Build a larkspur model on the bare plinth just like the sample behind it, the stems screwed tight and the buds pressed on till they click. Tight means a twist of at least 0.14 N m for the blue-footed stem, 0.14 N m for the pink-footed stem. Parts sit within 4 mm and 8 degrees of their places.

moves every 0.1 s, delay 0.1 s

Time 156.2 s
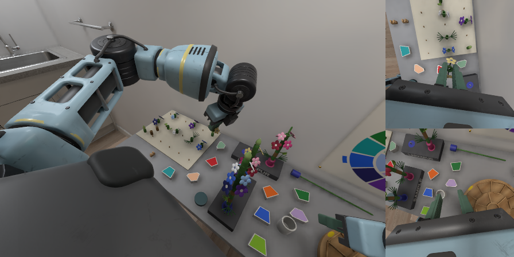C543 R580596276508587548598500482038e617534186 L522589348481593531587502549013e459528343 E544542

L548479483500512499500e540486487
L548479482500512500500
L547480482500512500500
L547479483500512499500
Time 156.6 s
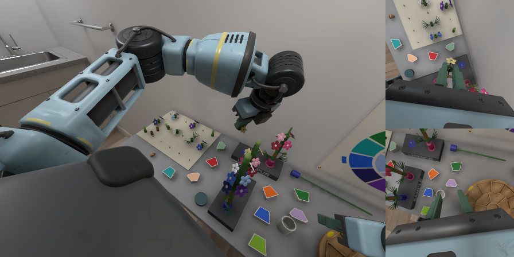C542 R580597276508587548598500482038e617535187 L543581340486593533594502533013e477524337 E544542

L546479483500511499500
L542482484501510500500
L536484487501509500500
L526488491500507499500
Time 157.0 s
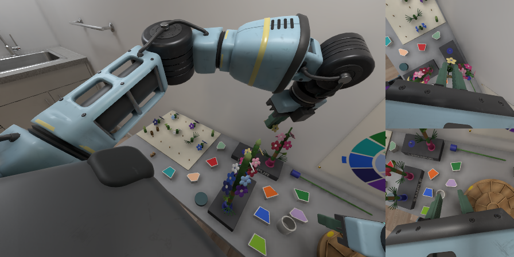C543 R580597276508587548598500482038e617535187 L560573334491593535598502519013e489522330 E544542

L517492494500505499500
L508497497
hold
L500500501
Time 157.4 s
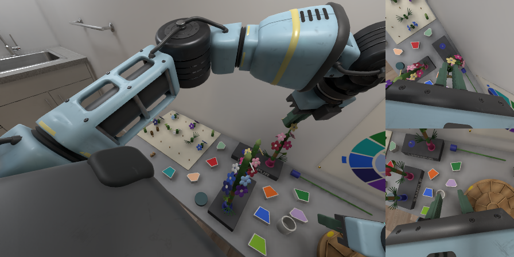C543 R580597276508587548598500482038e617535187 L569570331494593535599501512013e496521325 E544542

hold
L501500501
L508502505
L516505510
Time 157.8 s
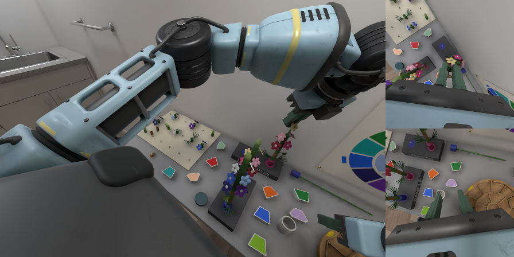C543 R580597276508587548598500482038e618535187 L570570332494593535599501512013e497521324 E544542

L518507511500501500500
L515508509
L508509504
L503510501
